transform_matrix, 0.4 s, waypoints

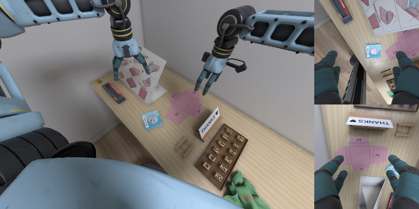R 515 -77 256, -1 -3 -100, -92 39 0, 89, tips 19 -54 132, 19 52 133, -19 52 133, -19 -52 133. L 435 238 302, 0 0 -100, 57 -82 0, 112, tips 19 66 131, 19 -66 131, -19 -66 131, -19 66 131. Base. Camera 122 23 586, 54 18 -82, 31 -95 0
right matrix: -0.388 -0.921 -0.015 0.515 -0.921 0.389 -0.027 -0.077 0.031 0.003 -1.000 0.256; gripper: 0.089; thumb: 0.019 -0.054 0.132; index: 0.019 0.052 0.133; middle: -0.019 0.052 0.133; ring: -0.019 -0.052 0.133
left matrix: 0.823 0.568 0.003 0.435 0.568 -0.823 0.003 0.238 0.004 0.000 -1.000 0.302; gripper: 0.112; thumb: 0.019 0.066 0.131; index: 0.019 -0.066 0.131; middle: -0.019 -0.066 0.131; ring: -0.019 0.066 0.131
base: 0.000 0.000 0.000

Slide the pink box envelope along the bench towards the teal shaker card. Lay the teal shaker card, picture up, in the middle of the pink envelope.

right matrix: 0.474 -0.880 0.028 0.541 -0.879 -0.475 -0.044 -0.080 0.052 -0.004 -0.999 0.206; gripper: 0.100; thumb: 0.019 -0.058 0.131; index: 0.019 0.058 0.131; middle: -0.019 0.058 0.131; ring: -0.019 -0.058 0.131
left matrix: 0.488 0.873 -0.001 0.413 0.873 -0.488 0.001 0.191 0.000 -0.001 -1.000 0.250
